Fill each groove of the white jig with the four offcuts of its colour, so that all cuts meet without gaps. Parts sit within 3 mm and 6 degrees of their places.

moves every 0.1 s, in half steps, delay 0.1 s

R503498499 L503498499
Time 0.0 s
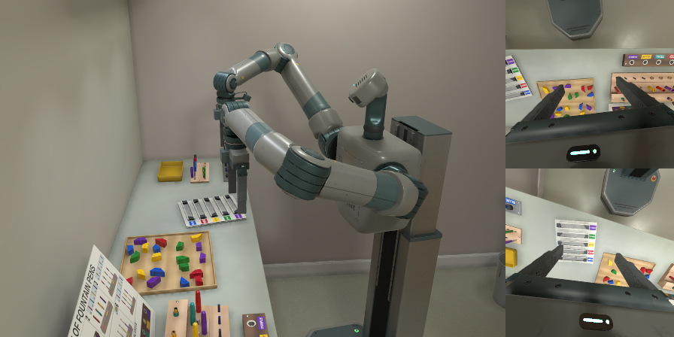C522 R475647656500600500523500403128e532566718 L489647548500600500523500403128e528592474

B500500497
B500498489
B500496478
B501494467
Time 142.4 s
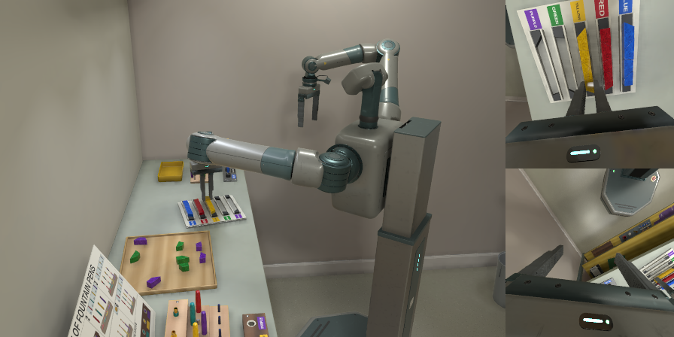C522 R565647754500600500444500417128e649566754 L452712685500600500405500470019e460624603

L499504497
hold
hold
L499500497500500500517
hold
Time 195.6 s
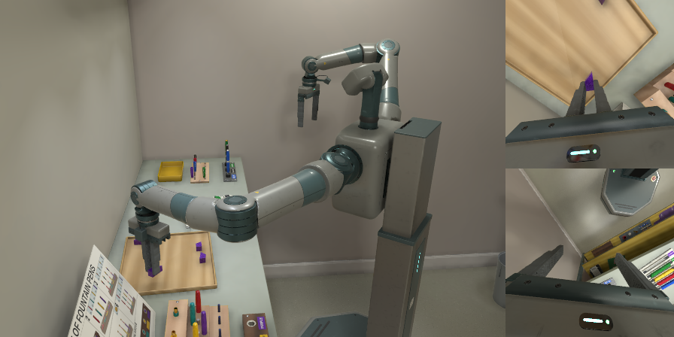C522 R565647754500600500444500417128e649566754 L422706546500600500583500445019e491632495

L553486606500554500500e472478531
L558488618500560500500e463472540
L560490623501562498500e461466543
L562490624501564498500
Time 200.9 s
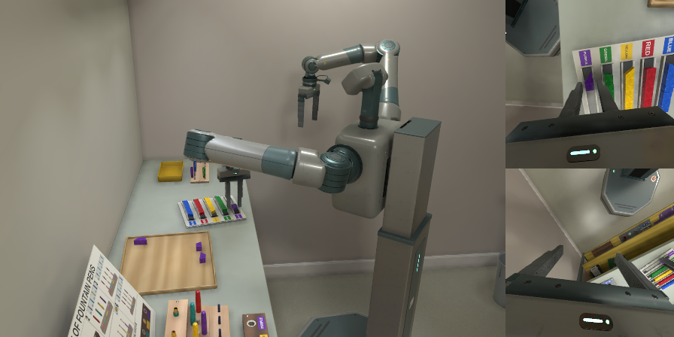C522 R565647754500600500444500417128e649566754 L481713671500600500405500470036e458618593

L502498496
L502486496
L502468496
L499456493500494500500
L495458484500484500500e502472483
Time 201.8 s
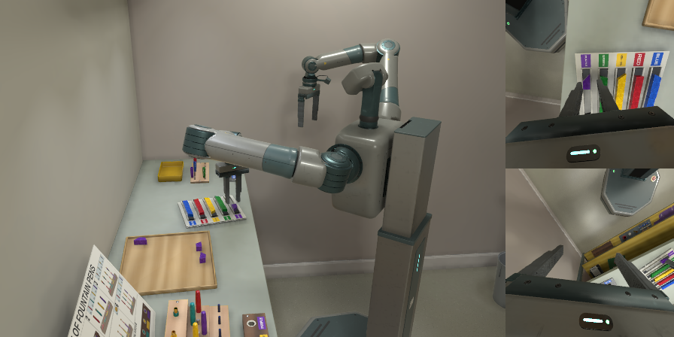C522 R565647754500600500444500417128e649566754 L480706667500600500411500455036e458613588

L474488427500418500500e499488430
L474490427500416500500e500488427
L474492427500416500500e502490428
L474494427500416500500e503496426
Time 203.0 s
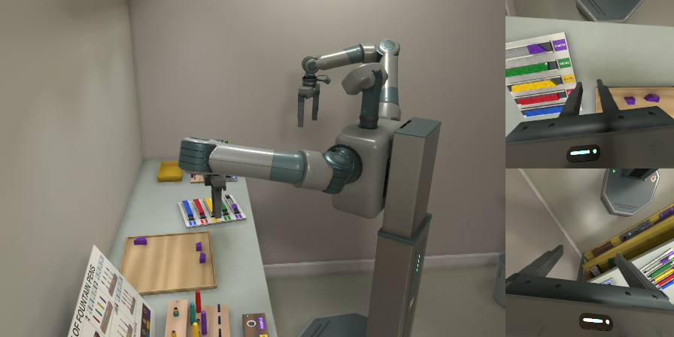C522 R565647754500600500444500417128e649566754 L466703631500600500535500406036e461611549

L474496427500416500500
L474496427500416500500
L474498427500416500500
L474500427500416500500e526512439
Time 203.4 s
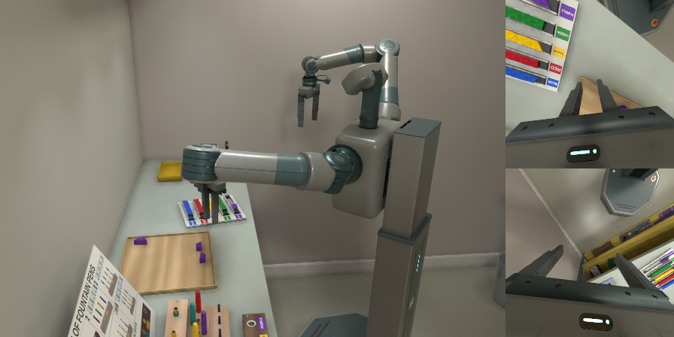C522 R565647754500600500444500417128e649566754 L461703620500600500571500430036e465613536

L474502427500416500500
L472502426499416502500
L474504431498420499500
L478508440498430499500e521532452
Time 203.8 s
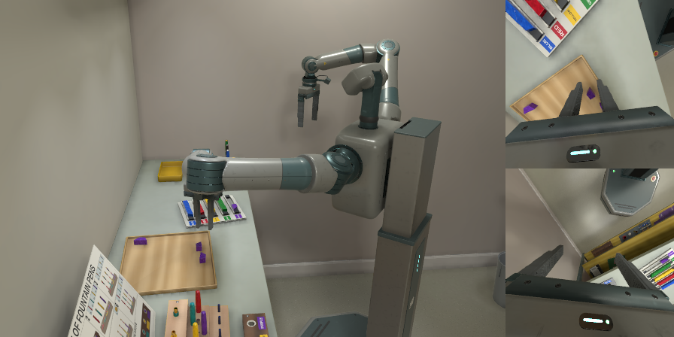C522 R565647754500600500444500417128e649566754 L456703606500600501598500478036e470615524

L484512452500444500500e517532466
L488516465499460502500e511528472
L494518477499476502500e505514489
L498516490e500510496
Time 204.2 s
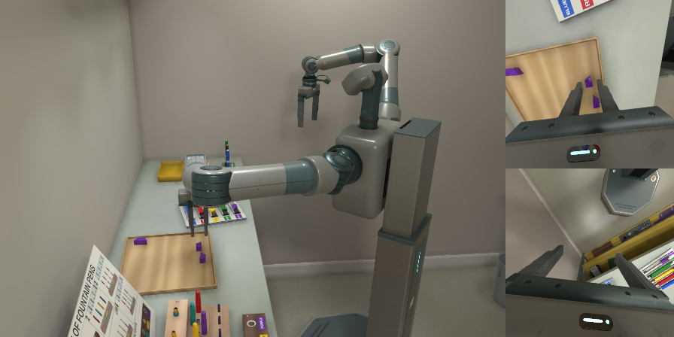C522 R565647754500600500444500417128e649566754 L453705597500600500599500514036e474620517

L502514496e497502505
Le496500507
L503502499500500500500
hold
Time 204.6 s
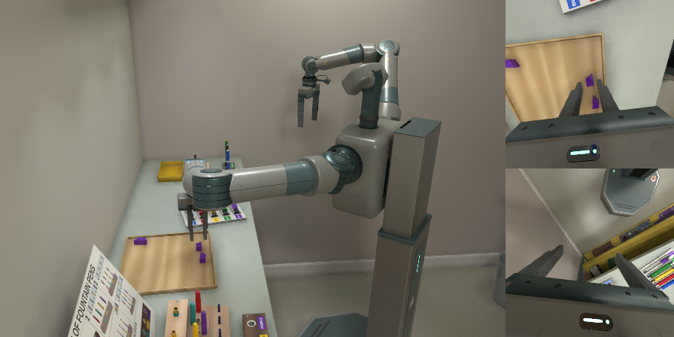C522 R565647754500600500444500417128e649566754 L452708596500600500598500519036e474621516

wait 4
L502498501
hold
hold
L501514503
L501528503
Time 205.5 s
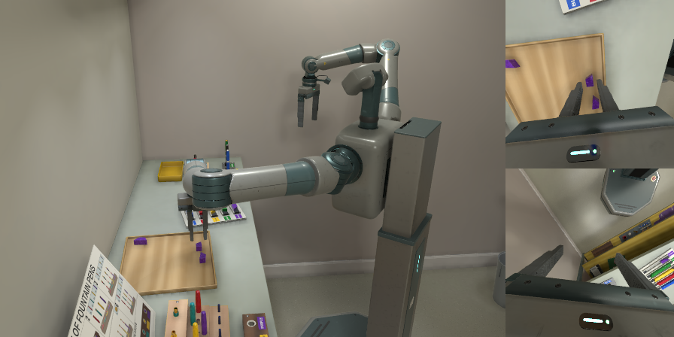C522 R565647754500600500444500417128e649566754 L452708596500600500598500519036e474621516

L502536501
L500536500
L503526499
L503514499
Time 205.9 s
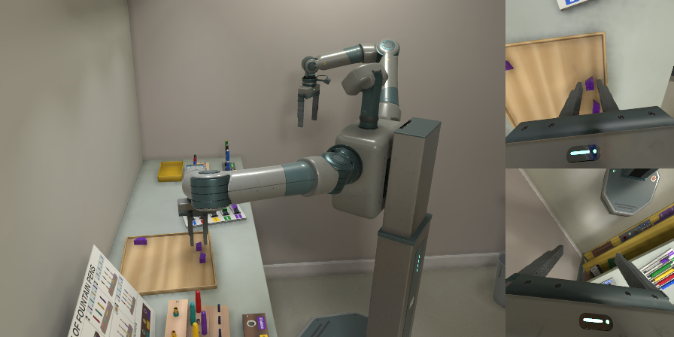C522 R565647754500600500444500417128e649566754 L452714597500600500598500519036e473623517

hold
L501500498
hold
L500498500500500500464
L502498501
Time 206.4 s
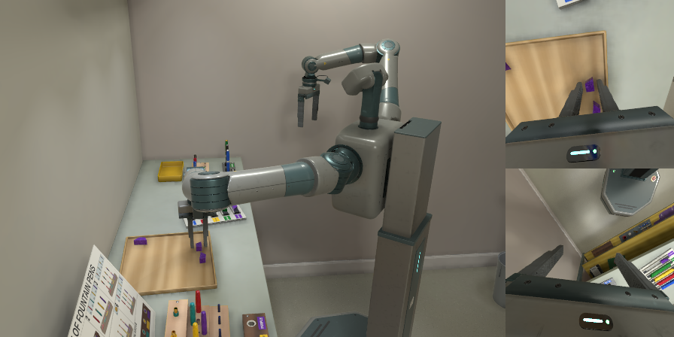C522 R565647754500600500444500417128e649566754 L452715597500600500598500519036e473624517

hold
hold
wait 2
L503488499
L503474499
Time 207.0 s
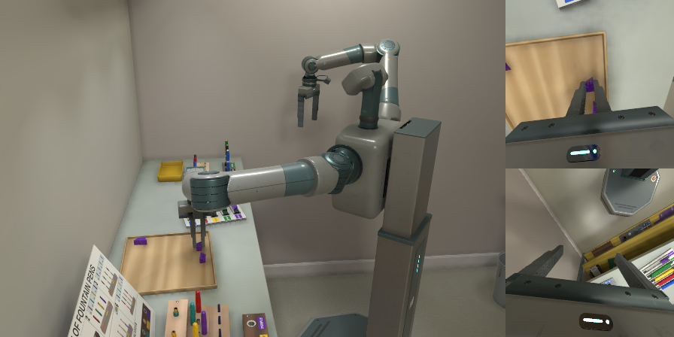C522 R565647754500600500444500417128e649566754 L452715597500600500598500519019e473624518

L503458499
L503448504
L507452517
L514460540500498500500
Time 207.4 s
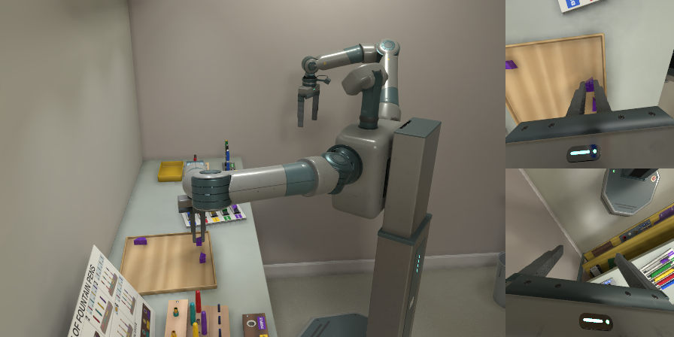C522 R565647754500600500444500417128e649566754 L452709597500600500598500519019e473623517

L525472568
L532480594500496500500e458466591
L540486613500496500500e452462610
L543488626500494500500e452464626
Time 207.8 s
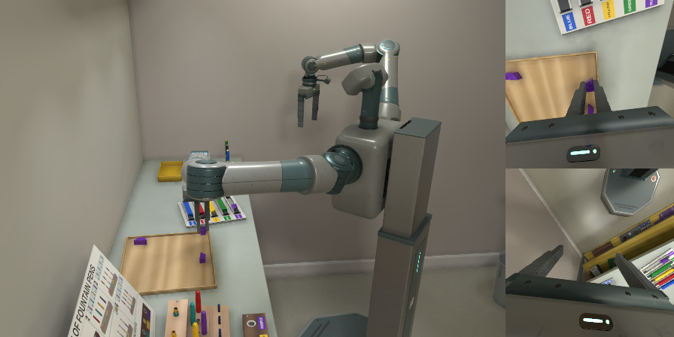C522 R565647754500600500444500417128e649566754 L455704606500600500598500520019e469619525

L547492632e456470634
L548492633502494501500
L548494633
L547494635503494499500
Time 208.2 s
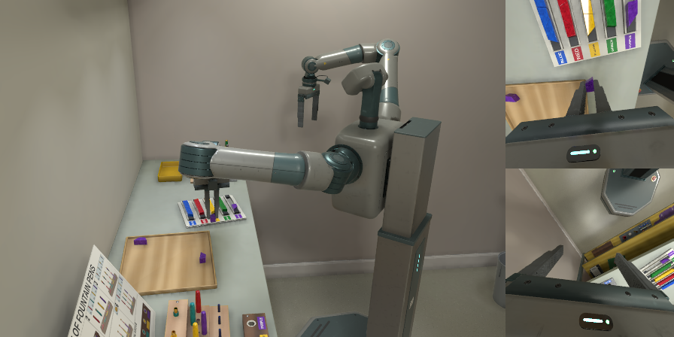C522 R565647754500600500444500417128e649566754 L462703628500600499597500523019e462613547

L547494632503494499500e486486642
L546494634
L547496632502496501500
L547498630500494500500
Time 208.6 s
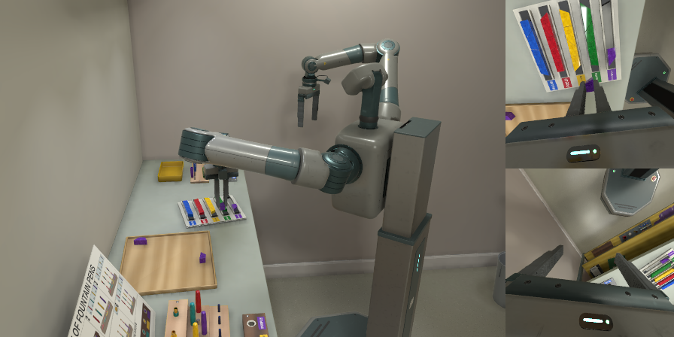C522 R565647754500600500444500417128e649566754 L470702651500600500596500527019e458610570

L541500616
L536502600502496501500e515500605
L527508571
L518510549
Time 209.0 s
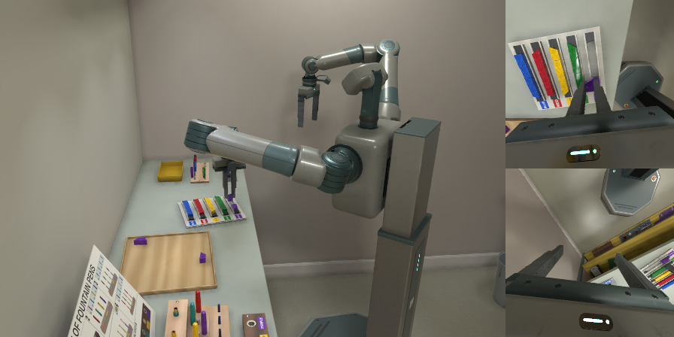C522 R565647755500600500444500417128e649566754 L477703673500600499596500529019e460610592

L508514524
L503514508
L500510500
hold
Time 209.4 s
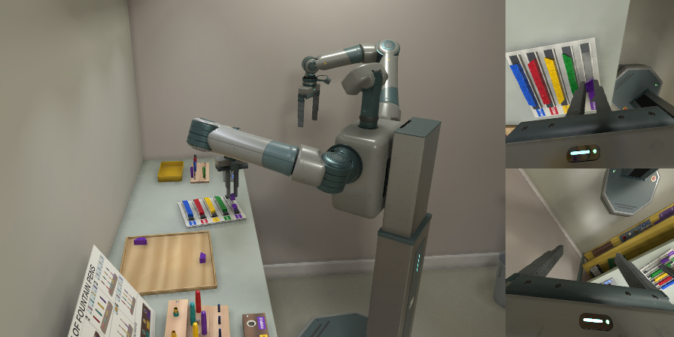C522 R565647754500600500444500417128e649566754 L479705678500600500596500530019e461611599

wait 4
L500498496
L500498496500498500500
hold
hold
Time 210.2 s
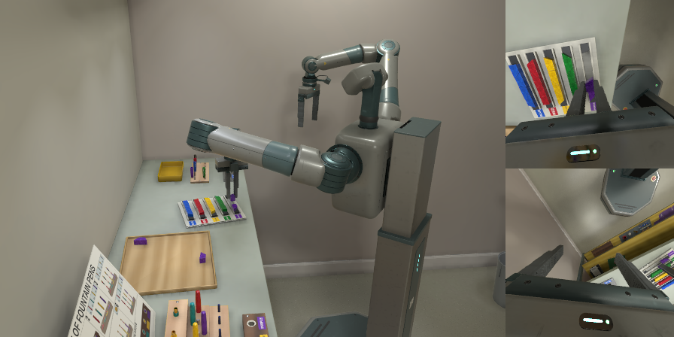C522 R565647754500600500444500417128e649566754 L479706678500600500595500530019e461611599

hold
L502508496
L503516495
L503526495
L500528496
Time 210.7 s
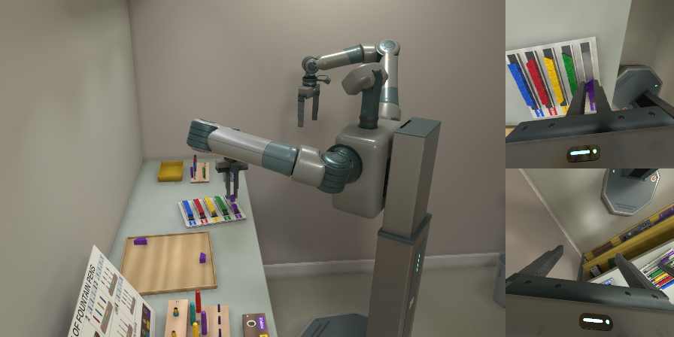C522 R565647754500600500444500417128e649566754 L479707678500600500595500530019e461612599

L500528496
L500524496
L503518495
L501512494
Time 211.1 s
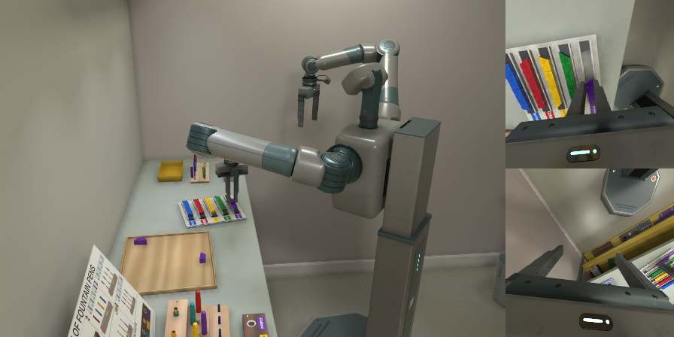C522 R565647754500600500444500417128e649566754 L479712677500600500595500530019e460615600

L501508494
L500502496
hold
hold
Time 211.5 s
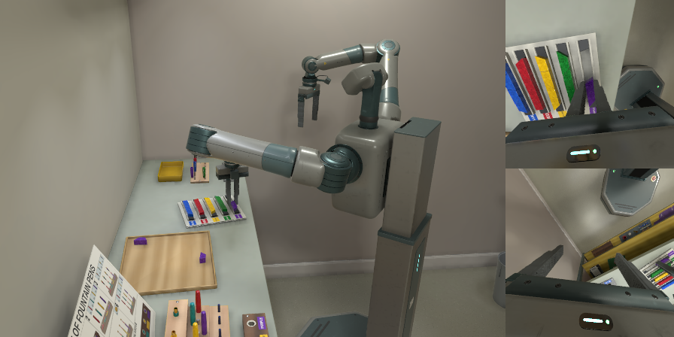C522 R565647755500600500444500417128e649566754 L479714677500600500595500530019e460616600

L500498496500500500517
hold
hold
hold
L501488498
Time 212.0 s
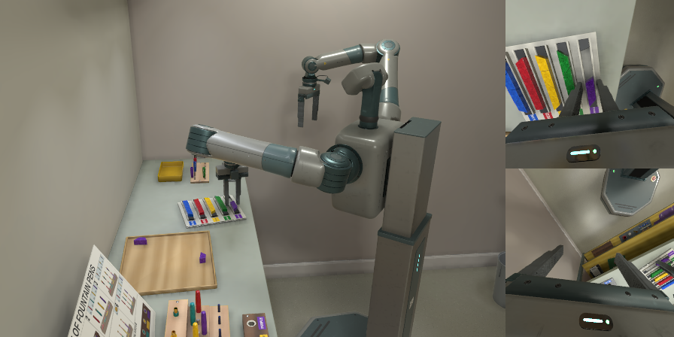C522 R565647754500600500444500417128e649566754 L479714677500600500595500530036e460616599

L501470498
L493456492500506500500
L479456479500514500500
L458464459500528500500
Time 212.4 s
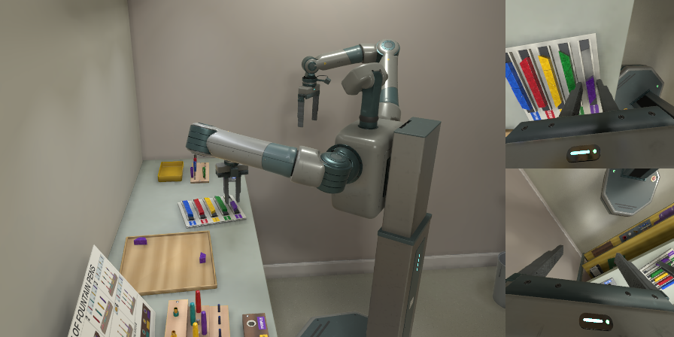C522 R565647755500600500444500417128e649566754 L479710677500600500596500530036e460614598

L437472442500540500500
L418478426500552500500e488500416
L406484414500560500500e490502408
L398488408500566500500
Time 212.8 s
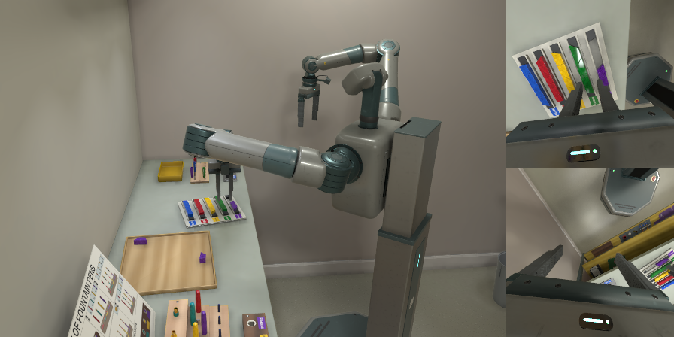C522 R565647754500600500444500417128e649566754 L470705669500600500600500509036e459613588

L397492405500568500500
L396494404500570500500
L396496404499570502500
L395496406499568502500
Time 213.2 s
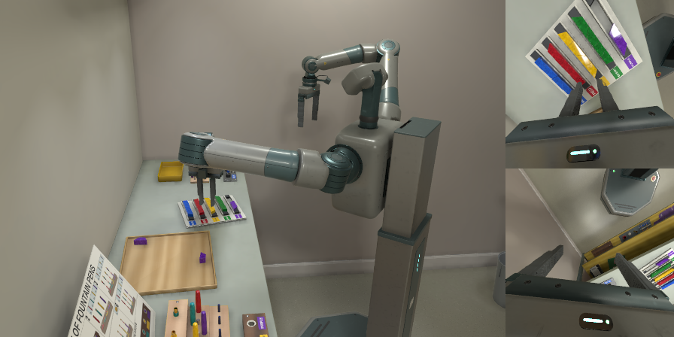C522 R565647754500600500444500417128e649566754 L452703653500600500596500471036e457615570

L396496407499568502500e505512436
L396496407497568501500
L397496405499570502500
L397496405499570502500
